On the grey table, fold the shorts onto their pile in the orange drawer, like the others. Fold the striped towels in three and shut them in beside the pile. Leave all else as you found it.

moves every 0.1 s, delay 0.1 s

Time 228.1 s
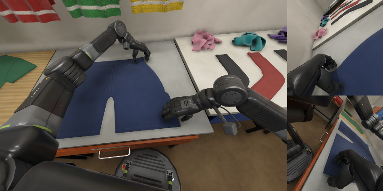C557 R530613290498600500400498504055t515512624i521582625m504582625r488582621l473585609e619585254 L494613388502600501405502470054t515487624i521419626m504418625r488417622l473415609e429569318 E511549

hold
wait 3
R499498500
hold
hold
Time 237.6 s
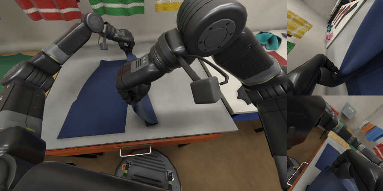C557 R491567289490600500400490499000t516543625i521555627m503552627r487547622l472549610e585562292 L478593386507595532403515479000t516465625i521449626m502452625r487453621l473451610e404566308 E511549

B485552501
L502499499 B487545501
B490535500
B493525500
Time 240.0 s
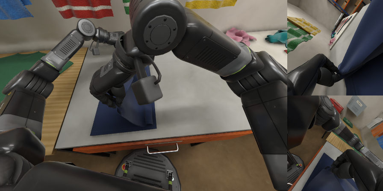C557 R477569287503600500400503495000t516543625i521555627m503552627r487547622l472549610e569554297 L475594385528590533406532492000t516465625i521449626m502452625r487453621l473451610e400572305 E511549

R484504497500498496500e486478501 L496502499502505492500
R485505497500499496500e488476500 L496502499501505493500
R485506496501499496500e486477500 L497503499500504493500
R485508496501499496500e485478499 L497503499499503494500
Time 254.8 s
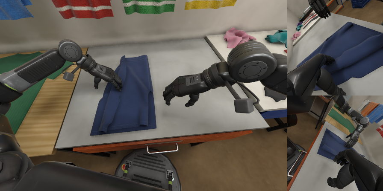C557 R530592299500600500402500519055t515512624i521582625m504582625r488582622l473584610e623555262 L450610332485599500401485500096t515512623i521394624m504394625r487393622l472395602e377566284 E511549

L486499499
L491499499
hold
hold
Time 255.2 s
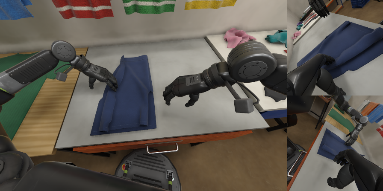C557 R530592299500600500402500519055t515512624i521582625m504582625r488582622l473584610e623555262 L445610332486599500401486500096t515512623i521394624m504394625r487393622l472395602e375565280 E511549

hold
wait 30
L495499499
L489499498
L485499498
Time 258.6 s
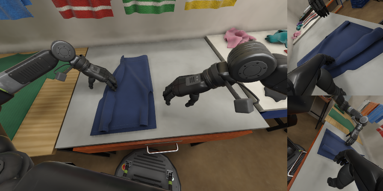C557 R530592299500600500402500519055t515512624i521582625m504582625r488582622l473584610e623555262 L444610332485599500401485500096t515512623i521394624m504394625r487393622l472395602e375565280 E511549

L485499498
L486499498
L486500498
L486500498
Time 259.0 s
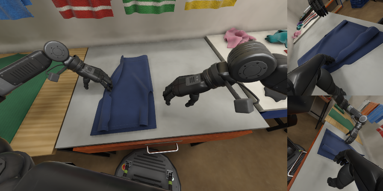C557 R530592299500600500402500519055t515512624i521582625m504582625r488582622l473584610e623555262 L438610332485599500401485500096t515512623i521394624m504393625r487393622l472395602e372563276 E511549

L486499498
L486499498
L485499498
L485499498
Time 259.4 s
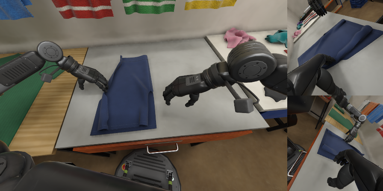C557 R530592299500600500402500519055t515512624i521582625m504582625r488582622l473584610e623555262 L432610332486599500401486500096t515512623i521394624m504393625r487393622l472395602e370561273 E511549

L486499498
L487499498
L488499499
L492499499
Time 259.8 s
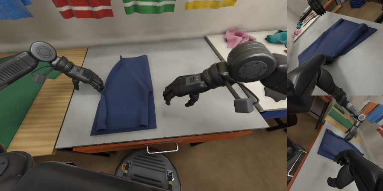C557 R530592299500600500402500519055t515512624i521582625m504582625r488582622l473584610e623555262 L426610331485599500401485500096t515512623i521394624m504394625r487393622l472395602e369559269 E511549

hold
hold
hold
hold
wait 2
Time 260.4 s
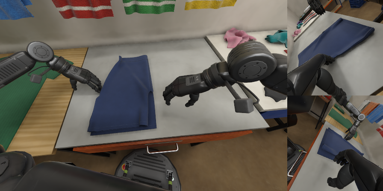C557 R530592299500600500402500519055t515512624i521582625m504582625r488582622l473584610e623555262 L423610331485599500401485500096t515512623i521394624m504394625r487393622l472395602e368558268 E511549

hold
hold
hold
hold
hold
hold
hold
hold
hold
hold
hold
hold
hold
hold
L501498499
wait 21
R486504491500495498500t500499500i500501500m500501500r500501500l500501500e493497512 L496489499t500496501i500504501m500502500r500501500l500501501
R472509483500491497500t500493500i500507500m500507500r500507500l500504500e483497524 L491479499t500487502i500510501m500507500r500507500l500505503
R466510482500489496500t500488500i500512500m500512500r500512500l500508498 L490476501500499500500t500483502i500515501m500512500r500512500l501509505
R470508485500490497500t500487500i500513500m500513500r500513500l500509497 L493480504500497499500t500486501i500512500m500512500r500511500l501508504
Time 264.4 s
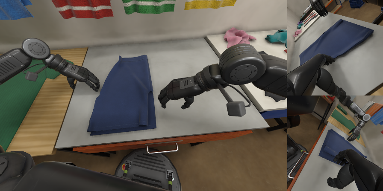C557 R525594296502600500401502513059t515510624i521584625m504584625r488585622l473586610e619554267 L421606331485599500401485500094t515507624i521400625m504396625r487396622l472397603e368557268 E511549

R473507490500492497500l499508497 L498484508501493498500t500490500i500510500m500512500r500511500l501509504
R474506492500494497500l500504499 L503487511501489497500t500497500i500504500m500510500r500511500l500510503
R475505495500496497500 L506489513501487496500t500497500i500504500m500505500r500504500l500504502
R476505495500496497500l500501499 L509490516501486496500t500497500i500501500m499500500r500504500l500504501
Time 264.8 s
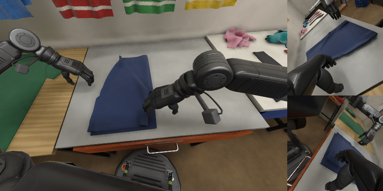C557 R513597292508600500400508501085t515497624i521597625m504597625r487597622l472596606e609554278 L420600335488599499401488491064t515492625i521414626m504412625r487411622l473409609e368556268 E511549

R478505496501496498500 L511491518501486496500t501485499i500507500m500501500
R481504497501495498500 L513491519502487495500t500500499i500501500m500501500l500502500
R485504497500495497500 L513492519502487495500t501489499i500507500m500507500e504501509
R489505498500496497500l500501500 L513492518502487496500t500507500i500497500m500502500
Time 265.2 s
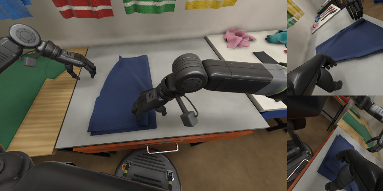C557 R503600290512599501401512495085t515497624i521597625m504597625r488597622l472597606e599554286 L425596342495600499404495471052t515484624i521418626m504414625r487415622l473413610e370558271 E511549

R493507498500497498500 L512493517502487496500
R497509499500498499500 L512494515502487496500m500498500
R500510498l500499501 L512493514503487496500
R501512498 L513493513503487495500
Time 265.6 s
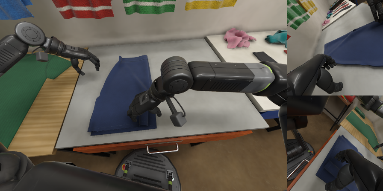C557 R500603290515599501402515490085t515497624i521597625m504597625r488597622l472598605e594555289 L430594350501600501411501454058t515490624i521416626m504416625r487415622l472413609e371559274 E511549

R501514498 L513494513503486495500
R501514498e500505500 L512495512503488496500
R501509498l500501499 L509496507503492498500
L504498502501497499500
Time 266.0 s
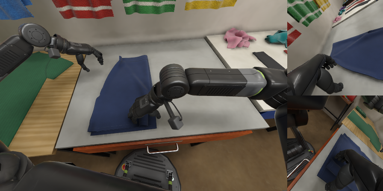C557 R500609290515599501402515490085t515497624i521597625m504597625r487597622l473596606e594558289 L435592356507600505422509438059t515490624i521416626m504416625r487415622l472413609e372560276 E511549

hold
R501499499l499503499 L500499498
hold
hold
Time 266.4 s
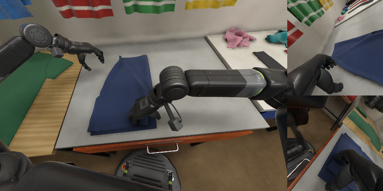C557 R500610289515599501402515490085t515497624i521597625m504597625r488597622l473595607e594558288 L436592357508600506424510436060t515490624i521416626m504416625r487415622l472413609e372560276 E511549

R507499499
R513500499
R517500499
R517499499
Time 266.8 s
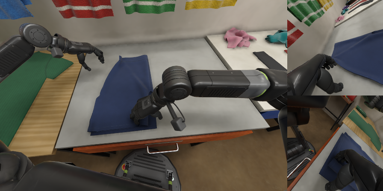C557 R503610289515599501402515490085t515497624i521597625m504597625r488597622l472598606e596558287 L436592357508600506424510436060t515490624i521416626m504416625r487415622l472413609e372560275 E511549

R517499498
R516499498
R516499499
R517499499
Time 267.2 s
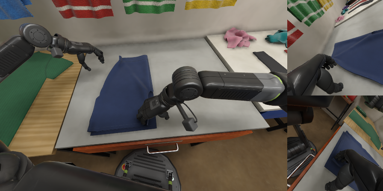C557 R509610289515599501402515490085t515497624i521597625m504597625r487597622l472598606e602558283 L436592357508600506424510436060t515490624i521416626m504416625r487415622l472413609e372560275 E511549

R517500499
R517500499
R516499499
R515499498
